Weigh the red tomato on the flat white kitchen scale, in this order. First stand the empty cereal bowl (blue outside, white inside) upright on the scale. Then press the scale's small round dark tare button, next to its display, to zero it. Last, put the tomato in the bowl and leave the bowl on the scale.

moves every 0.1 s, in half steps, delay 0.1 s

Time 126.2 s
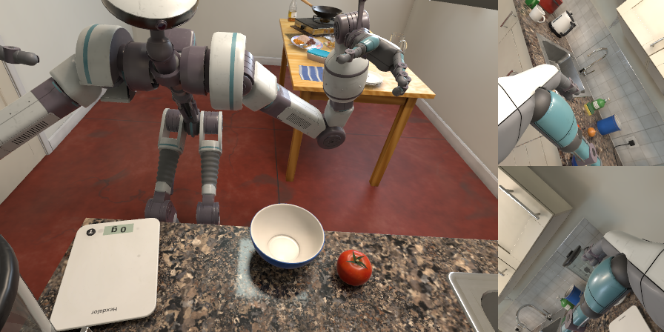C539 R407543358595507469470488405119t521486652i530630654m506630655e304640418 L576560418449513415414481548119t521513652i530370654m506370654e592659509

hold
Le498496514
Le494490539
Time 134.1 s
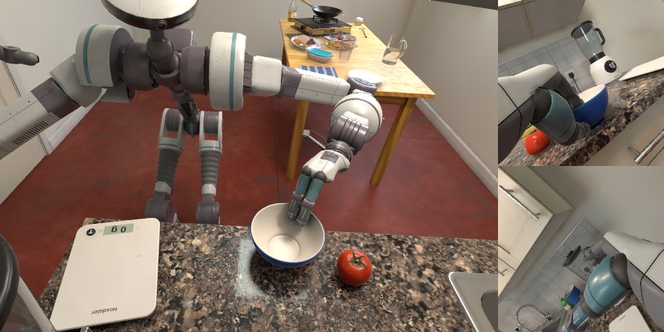C539 R407543358595507469470488405119t521486652i530630654m506630655e304640418 L536621360464576445533565568009t521460653i530432655m506429654e610619509

Li499518491
Li499518492m501510496
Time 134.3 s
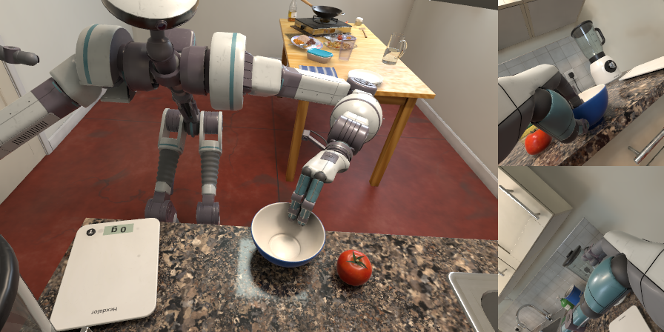C539 R407543358595507469470488405119t521486652i530630654m506630655e304640418 L536621360464576445533565568001t522453651i530433653m506431653e610619509

Li501519492
hold
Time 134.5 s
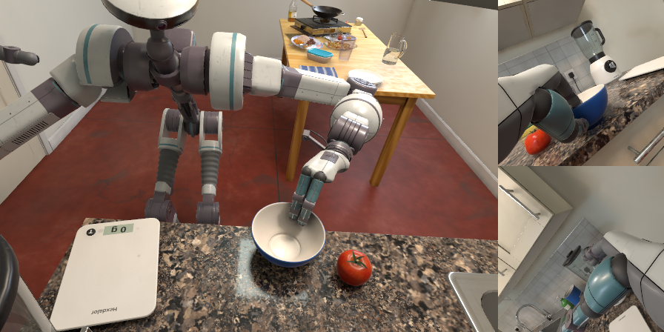C539 R407543358595507469470488405119t521486652i530630654m506630655e304640418 L536621361464576445534565568000t521453651i527433653m506431653e610619509

Li501519491
hold
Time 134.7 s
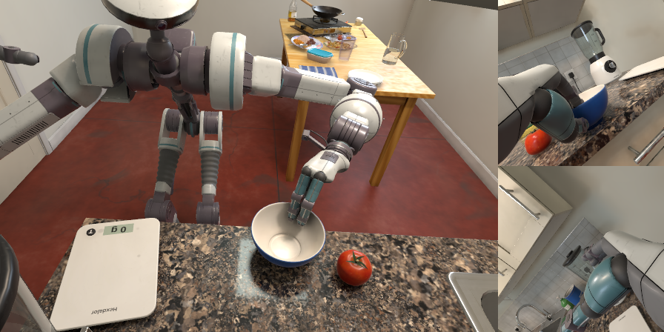C539 R407543358595507469470488405119t521486652i530630654m506630655e304640418 L536621361464576445533565568000t522453651i532434654m507432654e610619509

hold
L498476499
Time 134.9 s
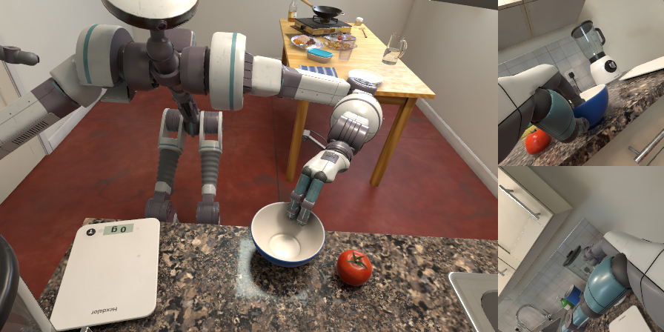C539 R407543358595507469470488405119t521486652i530630654m506630655e304640418 L536621360464576445533565568000t522453651i532434653m507432654e610619509

L493450497500502500500
L473432491500504500500
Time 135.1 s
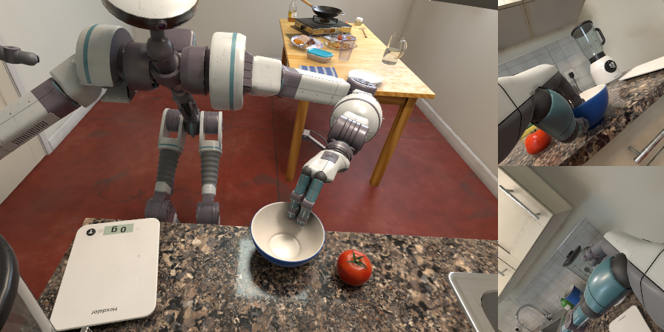C539 R407543358595507469470488405119t521486652i530630654m506630655e304640418 L536620360464576445533565568000t522453651i532434653m507432654e610619509

L448432484498508499500
L423450476498512499500
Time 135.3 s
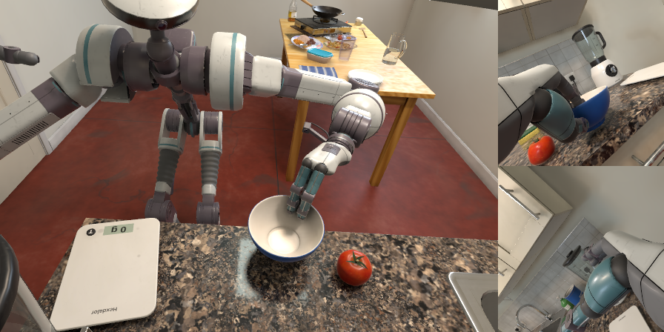C539 R407542358595507469470488405119t521486652i530630654m506630655e304640418 L534614360464576446534565568000t522453651i532434653m507431654e611617506

L406474471497514501500
L396492469499516502500
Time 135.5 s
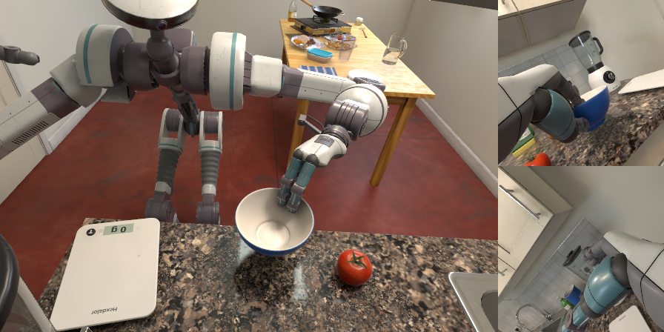C539 R407542358595507469470488405119t521486652i530630654m506630655e304640418 L527608358462576447537565567000t522453651i532434653m507431654e614612498

L396496469499516502500m500511494
L396494469499516502500
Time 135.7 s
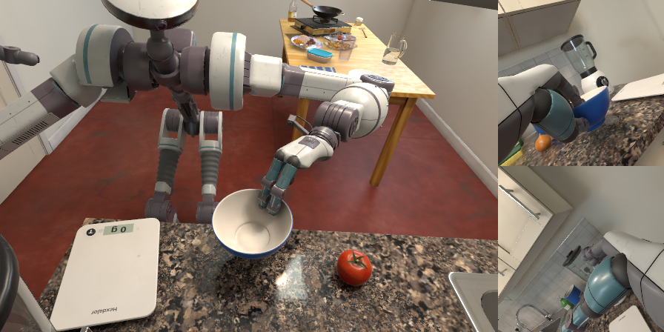C539 R407543358595507469470488405119t521486652i530630654m506630655e304640418 L516607354459576449541565565000t522453651i532434653m507431654e616606488

L396496469497514501500
L394496468497514501500
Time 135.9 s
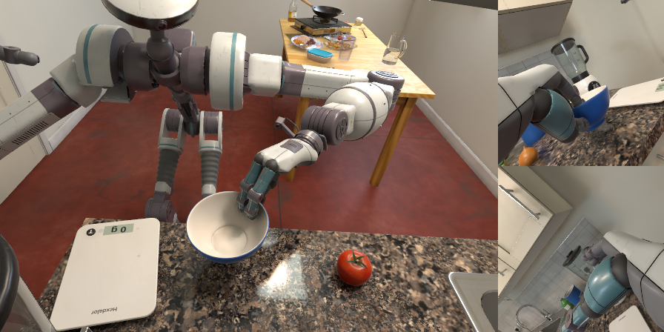C539 R407543358595507469470488405119t521486652i530630654m506630655e304640418 L506607351457576452544564563000t522453651i532434653m507431654e617598477

L396496469497516501500e482418384
L397496467499516502500e472430382
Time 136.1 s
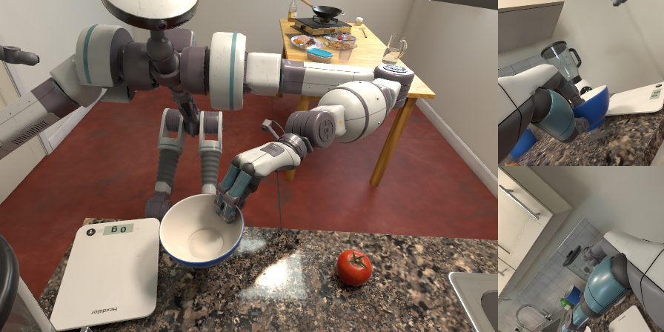C539 R407543358595507469470488405119t521486652i530630654m506630655e304640418 L495606348455576454547564560000t522453651i532434653m506431654e616588466

L397498467499516502500e466450381
L399496468497516501500e462462386
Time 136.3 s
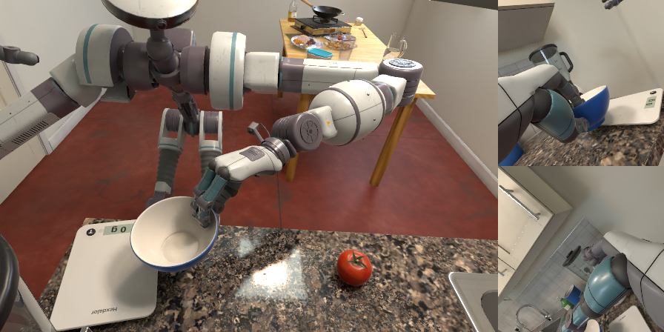C539 R407542358595507469470488405119t521486652i530630654m506630655e304640418 L484606344452577457551564558000t522453651i532434653m506431654e613581454

L403498467497514503500
L416510473498512504500
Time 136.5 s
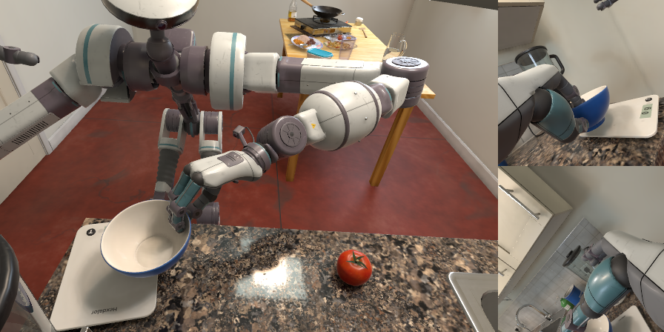C539 R407543357595507469470489405119t521486652i530630654m506630655e304640418 L474606341450577460554564555000t522453651i532434653m506431654e609576442

L433526478499510502500
L462534486
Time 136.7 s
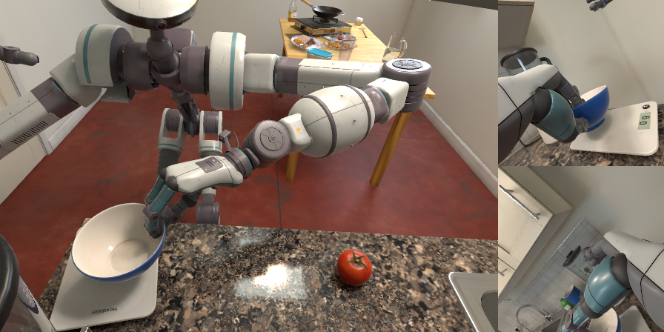C539 R407543358595507469470488405119t521486652i530630654m506630655e304640418 L464607338448576462556564552000t522453651i532434653m506431654e605575432

L483534493
L498522499
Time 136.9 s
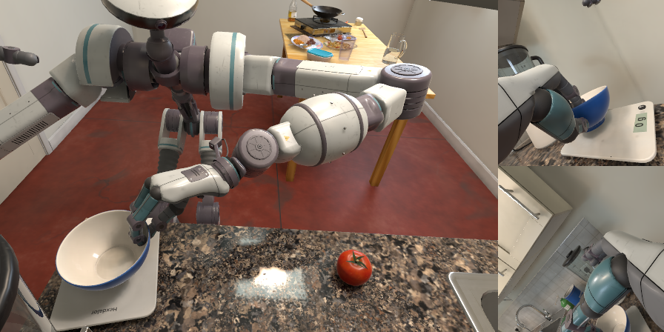C539 R407543357595507469470489405119t521486652i530630654m506630655e304640418 L459611337447577463558564551000t522453651i532434653m506431654e602576426

Lt505473489
L502498501497500503500
